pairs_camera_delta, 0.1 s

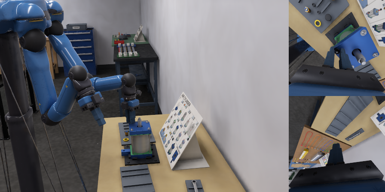R -177 110 1281, 44 90 -1, 59 -28 76, 0. L -73 131 1656, 3 95 32, 72 20 -66, 19. Base. Camera 843, -3 -95 -32

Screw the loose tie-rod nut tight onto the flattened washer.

R: grip=+1 | L: position x=+0 y=+0 z=+0 rotation rx=-0.9 ry=-25.0 rz=-8.5 | base forward=+0 left=+0 turn_left=+0.0
